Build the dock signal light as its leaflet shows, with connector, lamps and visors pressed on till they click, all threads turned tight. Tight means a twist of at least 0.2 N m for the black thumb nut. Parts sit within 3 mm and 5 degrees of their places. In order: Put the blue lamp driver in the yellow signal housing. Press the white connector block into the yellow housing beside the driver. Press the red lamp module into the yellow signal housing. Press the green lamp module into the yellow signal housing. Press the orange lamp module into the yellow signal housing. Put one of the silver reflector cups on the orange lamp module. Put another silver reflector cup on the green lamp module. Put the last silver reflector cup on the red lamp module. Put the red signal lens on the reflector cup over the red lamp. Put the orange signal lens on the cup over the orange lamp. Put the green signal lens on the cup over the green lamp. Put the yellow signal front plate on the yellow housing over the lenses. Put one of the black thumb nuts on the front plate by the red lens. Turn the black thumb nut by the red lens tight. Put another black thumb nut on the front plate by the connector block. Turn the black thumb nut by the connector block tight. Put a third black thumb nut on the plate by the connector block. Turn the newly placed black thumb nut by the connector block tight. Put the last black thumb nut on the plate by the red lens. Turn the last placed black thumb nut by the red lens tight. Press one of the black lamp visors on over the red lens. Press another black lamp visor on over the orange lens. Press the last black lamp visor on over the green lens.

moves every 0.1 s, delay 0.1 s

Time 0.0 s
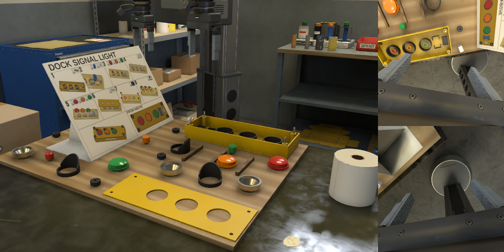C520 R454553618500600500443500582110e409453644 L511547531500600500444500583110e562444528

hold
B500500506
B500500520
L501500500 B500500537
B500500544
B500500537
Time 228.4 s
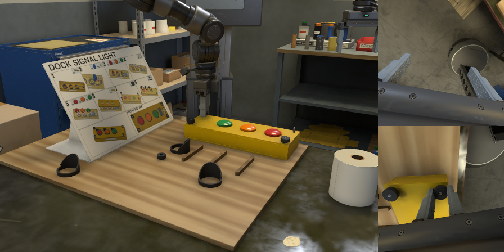C520 R513600546500600500555500583023e465500524 L639547554500600500400500500110e671443595

R498499503500566500500e494510501
R499499503500566500500
R499499503500566500500
R499499503500566500500e496509502
R500499503500567500500e501499500
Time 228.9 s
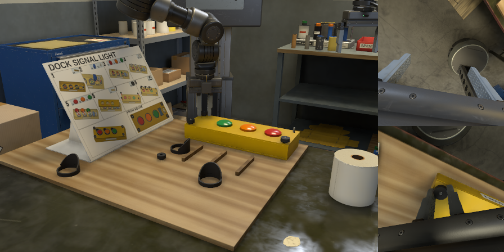C520 R512600546500600500599500489023e462505524 L639547554500600500400500500110e671444595

R500499503500566500500e501496499
R500499503500566500500
R501499503500566500500e502499500
R501499503500566500500e502496499
R501499502500566500500
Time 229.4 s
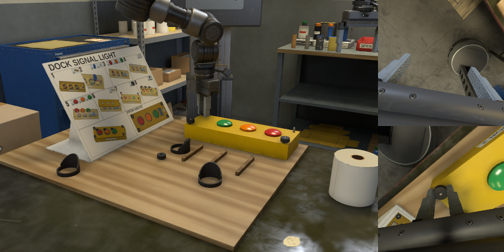C520 R512600546500600500535501406023e463504524 L639547555500600500400500500110e671443595

R501499502500565500500e500503501
R502499502499565500500e503499500
R502499501499567500500e503499500
R501499501499562500511
R501499500500542500500
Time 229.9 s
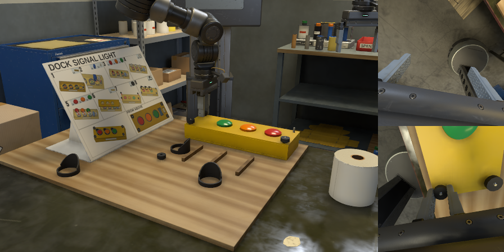C520 R512600547500600500434500425027e462505524 L639547555500600500400500500110e671444595

R501499500500518500500
R500500500
R500500500499496500500
R499500500500477500500
R500500500500456500500e504490498
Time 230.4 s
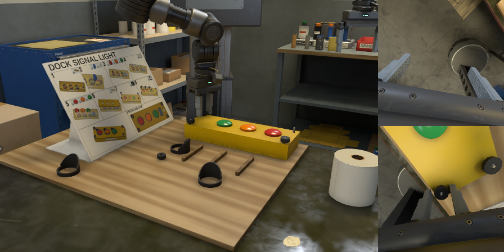C520 R513599547500600500430500429034e462506524 L639547555500600500400500500110e671444595

R500500500500442500500
R500500501500438500500
R500499500500437500500
R500499500500438500500e506488498
R499500500500437500500
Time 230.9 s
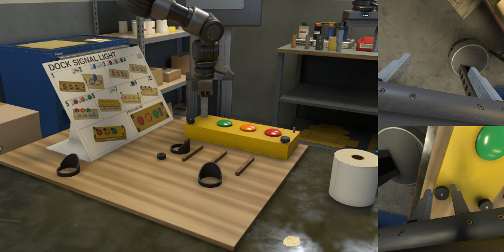C520 R513599547500600500522500402034e465501524 L639547555500600500400500500110e671443595

R500500500500438500500
R500500501500438500500e508487499
R500499500500437500500
R499500500500437500500
R500500500500438500500
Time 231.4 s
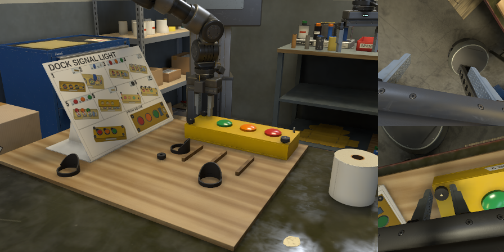C520 R512599547500600500595500468034e468495523 L639547555500600500400500500110e671443595

R500500500500437500500e508489500
R500500500500437500500
R500499500500438500500
R500500500501442500482e500499500
R500500500500460500500
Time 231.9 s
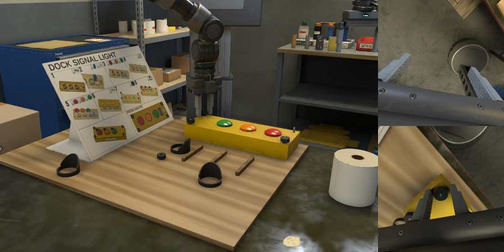C520 R513599547500600500576500565034e471491523 L639547555500600500400500500110e671443595

R499500500
hold
R500499501500504500500
R500499501500524500500
R500499501500547500500
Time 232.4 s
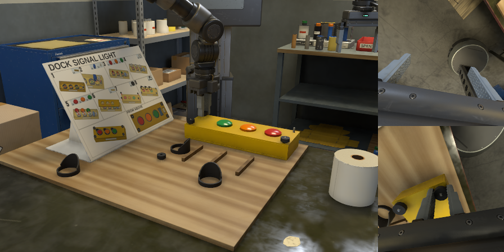C520 R512599547500600500572500569023e470492523 L639547555500600500400500500110e671443595

R500499501500563500490
R500499501500567500500
R500499501500567500500
R500499501500566500500e493512501
R500499501500567500500
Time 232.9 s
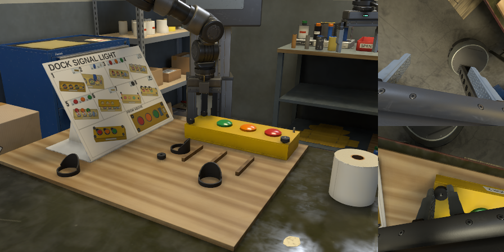C520 R513599547500600500595500469023e466499523 L639547555500600500400500500110e671444595

R500499501500564500500e495509501
R499499501500553500500
R499499501500540500500
R499499501500531500500
R499499501500529500500
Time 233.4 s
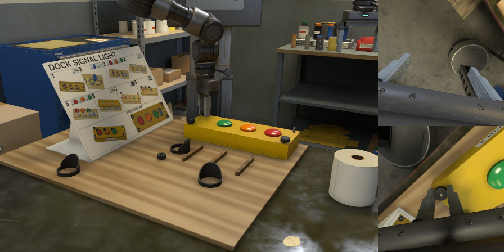C520 R513600546500600500543500410023e464503524 L639547555500600500400500500110e671444595

R499499501500529500500
R499499501500529500500e498501500
R499499501500529500500
R499499501500528500500
R499499501500523500500
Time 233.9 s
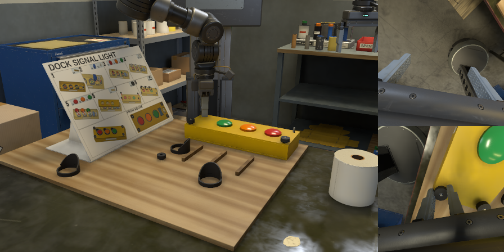C520 R513600546500600500497500400023e463505524 L639547555500600500400500500110e671444595

R499499501500516500500
R500500501500499500500
hold
hold
hold
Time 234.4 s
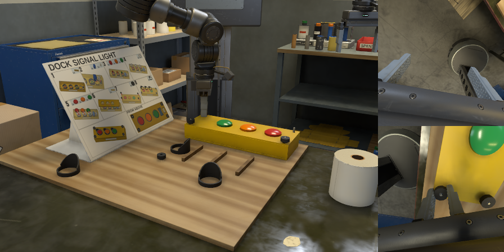C520 R513600546500600500490500401023e462505524 L639547555500600500400500500110e671443595

hold
R500500501500501500500
R500500501500504500511
R500500501500505500500
hold
hold
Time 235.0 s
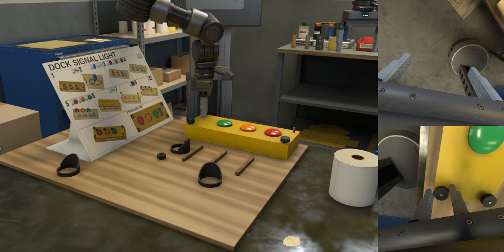C520 R513600547500600500486500401034e462506524 L639547555500600500400500500110e671444595

hold
R499500499
hold
hold
hold
R499486498500499500500e501484497
